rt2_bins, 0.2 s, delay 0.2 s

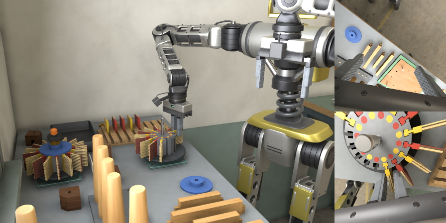R 281 -283 87, 0 0 -100, -3 -100 0, 15. L 369 164 362, 0 0 -100, 0 100 0, 110. Base. Camera 1144 577 585, -65 -69 -32, -73 69 0

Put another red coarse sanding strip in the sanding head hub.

0 127 121 142 128 128 135 220 128 128 128 128 128 128 0 128 128 128
